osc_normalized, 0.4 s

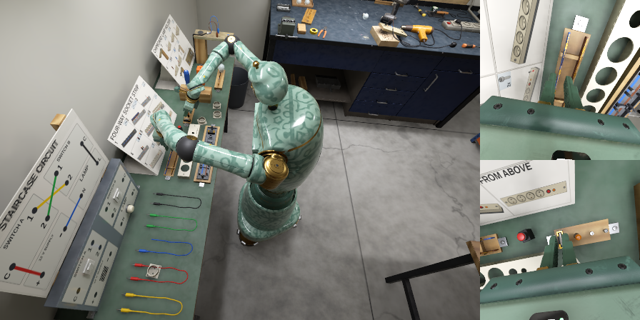R 552 -240 70, 36 0 -93, 1 -100 0, 9. L 585 4 62, 0 0 -100, -100 0 0, 16. Base. Camera 219 722 1085, 0 -56 -83, -99 -8 6

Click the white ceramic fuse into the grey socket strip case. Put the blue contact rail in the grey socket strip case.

[0.000, 0.012, -0.156, 0.000, 0.000, 0.000, 0.82, -0.001, -0.004, -0.153, 0.000, 0.000, 0.000, 0.71, 0.000, 0.000, 0.000]
